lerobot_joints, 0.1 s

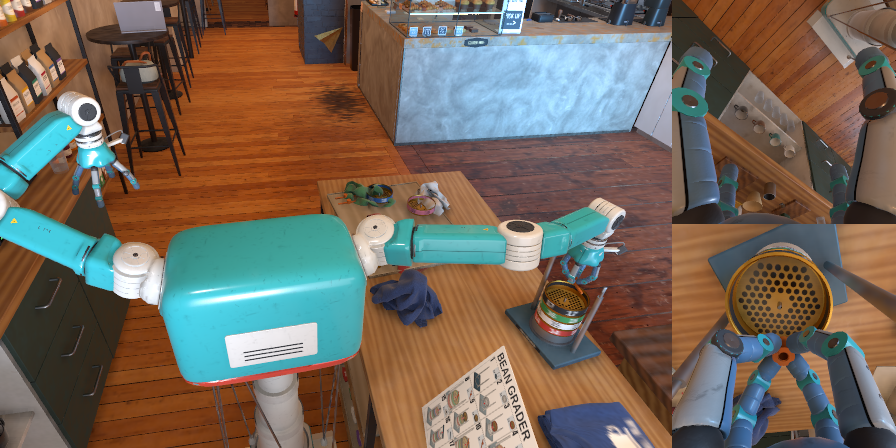R joints 104 137 -120 50 -76 88 -11, -10 -839 241, 1 1 -100, -52 86 0, 10, tips 0 -12 121, 12 0 121, 0 11 120, -12 0 120. L joints 103 92 -61 108 -57 115 -42, 332 373 463, 0 0 -100, 0 -100 0, 126, tips 0 73 123, 73 0 123, 0 -73 123, -73 0 123. Torso joints 538. Base. Camera -751 13 1073, 79 -18 -59, -21 -98 2
{"right_j1.pos": 103.6, "right_j2.pos": 136.9, "right_j3.pos": -120.3, "right_j4.pos": 50.2, "right_j5.pos": -76.2, "right_j6.pos": 87.7, "right_j7.pos": -11.2, "right_grip.pos": 8, "right_thumb_x.pos": 0.0, "right_thumb_y.pos": -12.0, "right_thumb_z.pos": 120.8, "right_index_x.pos": 11.8, "right_index_y.pos": 0.0, "right_index_z.pos": 120.8, "right_middle_x.pos": 0.0, "right_middle_y.pos": 11.0, "right_middle_z.pos": 120.3, "right_ring_x.pos": -11.9, "right_ring_y.pos": 0.0, "right_ring_z.pos": 120.4, "left_j1.pos": 102.6, "left_j2.pos": 92.1, "left_j3.pos": -61.3, "left_j4.pos": 107.9, "left_j5.pos": -57.1, "left_j6.pos": 114.8, "left_j7.pos": -42.2, "left_grip.pos": 100, "left_thumb_x.pos": 0.0, "left_thumb_y.pos": 72.7, "left_thumb_z.pos": 123.1, "left_index_x.pos": 72.8, "left_index_y.pos": 0.0, "left_index_z.pos": 123.1, "left_middle_x.pos": 0.0, "left_middle_y.pos": -72.8, "left_middle_z.pos": 123.1, "left_ring_x.pos": -72.8, "left_ring_y.pos": 0.0, "left_ring_z.pos": 123.1, "t1.pos": 537.6, "forward.pos": 0.0, "left.pos": 0.0, "turn_left.pos": 0.0}

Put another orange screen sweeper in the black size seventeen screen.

{"right_j1.pos": 109.3, "right_j2.pos": 136.3, "right_j3.pos": -128.8, "right_j4.pos": 48.0, "right_j5.pos": -75.3, "right_j6.pos": 83.7, "right_j7.pos": -12.3, "right_grip.pos": 0, "right_thumb_x.pos": 0.0, "right_thumb_y.pos": 13.1, "right_thumb_z.pos": 102.5, "right_index_x.pos": -25.2, "right_index_y.pos": 0.0, "right_index_z.pos": 84.4, "right_middle_x.pos": 0.0, "right_middle_y.pos": -23.4, "right_middle_z.pos": 89.8, "right_ring_x.pos": 23.7, "right_ring_y.pos": 0.0, "right_ring_z.pos": 88.2, "left_j1.pos": 102.5, "left_j2.pos": 92.1, "left_j3.pos": -61.3, "left_j4.pos": 107.9, "left_j5.pos": -57.2, "left_j6.pos": 114.7, "left_j7.pos": -42.3, "left_grip.pos": 100, "left_thumb_x.pos": 0.0, "left_thumb_y.pos": 72.7, "left_thumb_z.pos": 123.1, "left_index_x.pos": 72.8, "left_index_y.pos": 0.0, "left_index_z.pos": 123.1, "left_middle_x.pos": 0.0, "left_middle_y.pos": -72.8, "left_middle_z.pos": 123.1, "left_ring_x.pos": -72.8, "left_ring_y.pos": 0.0, "left_ring_z.pos": 123.1, "t1.pos": 537.5, "forward.pos": -0.1, "left.pos": 0.0, "turn_left.pos": 0.0}
